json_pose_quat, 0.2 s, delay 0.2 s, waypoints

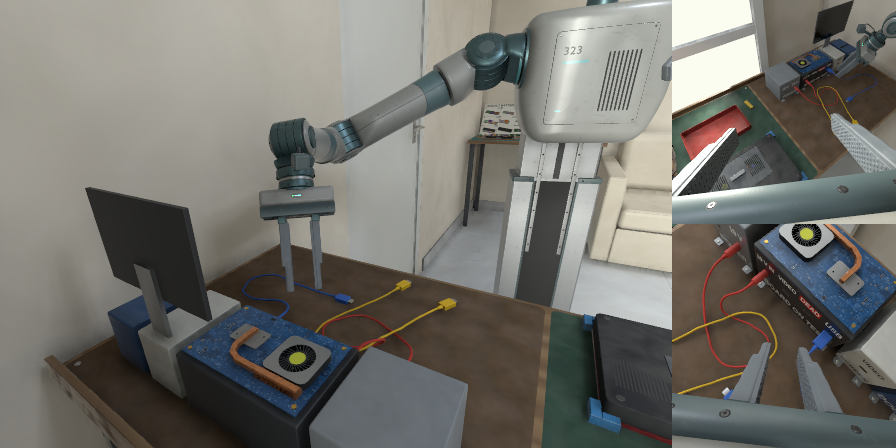R 671 -514 99, 40 20 -90, 44 -90 0, 37. L 551 29 406, 51 -58 -64, -68 -73 12, 128. Base. Camera 1118 -270 400, -87 -35 -36, -35 93 -5
{"right": {"position": [0.671, -0.514, 0.099], "rotation": [0.052, -0.948, -0.222, -0.223], "gripper": 0.037}, "left": {"position": [0.551, 0.029, 0.406], "rotation": [0.205, 0.852, -0.308, 0.371], "gripper": 0.128}, "base": [0.000, 0.000, 0.000]}

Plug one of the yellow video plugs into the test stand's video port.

{"right": {"position": [0.638, -0.484, 0.099], "rotation": [0.092, -0.892, -0.389, -0.210]}, "left": {"position": [0.551, 0.030, 0.406]}, "base": [0.001, 0.000, 0.001]}
